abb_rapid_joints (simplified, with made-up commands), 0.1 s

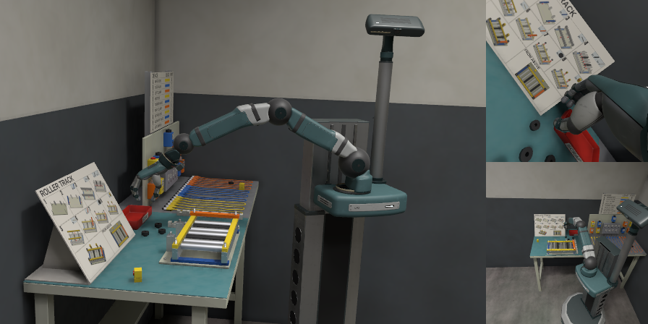R joints 102 52 64 21 -5, -83 -743 144, -7 -8 -99, -13 -99 9, 34, tips 15 23 124, 24 72 125, 6 72 125. Torso joints 645. Base. Camera 1681 -941 628, -94 30 -19, 29 96 4
MoveAbsJ [101.8,52.3,64.1,21.3,-5.1], v10, fine, tool0;
g_MoveTo 34.5;
Set_thumb [15.3,22.7,123.9];
Set_index [23.8,72.0,125.1];
Set_middle [6.2,72.3,124.7];
Set_torso [644.9];
Set_base [0.0,0.0,0.0];

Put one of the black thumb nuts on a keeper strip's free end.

MoveAbsJ [101.4,53.5,62.0,23.4,-13.8], v100, fine, tool0;
g_MoveTo 37.2;
Set_thumb [15.1,20.3,124.1];
Set_index [23.8,72.8,125.7];
Set_middle [6.2,73.0,125.2];
